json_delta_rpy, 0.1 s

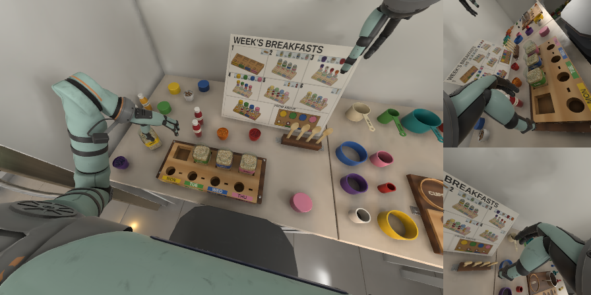R 488 -169 1145, 0 0 -100, 81 -58 0, 63, tips 12 1 105, 18 77 106, 3 77 105. L 352 265 941, 0 -1 -100, -50 87 -1, 63, tips 13 -2 104, 17 -77 105, 3 -77 105. Base. Head 13 52. Camera 143 18 1323, 47 14 -87, 22 -97 -3

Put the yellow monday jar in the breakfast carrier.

{"right": {"position": {"x": 0.0, "y": 0.4, "z": 0.1}}, "left": {"position": {"x": 5.6, "y": 23.6, "z": -3.7}, "rotation": {"roll": 0.0, "pitch": 0.0, "yaw": 2.6}}}
